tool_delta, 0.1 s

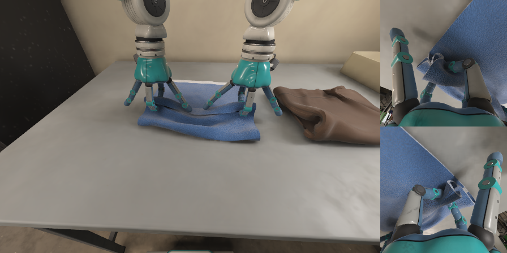R 132 222 291, -2 99 -13, -13 -13 -98, 3, tips 0 -10 116, 90 0 114, 0 7 115, -92 0 112. L -88 222 313, -3 99 -13, 14 14 98, 6, tips 0 11 117, 86 0 116, 0 -8 116, -86 0 117. Base. Head 0 43. Camera 1046, 0 68 73, 100 0 0

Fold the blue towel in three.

R501498495486500500497t500500502i495500503m500500502r505500504 L500503494513499500499t500501502i500500500m500500503r501500500 B500500500
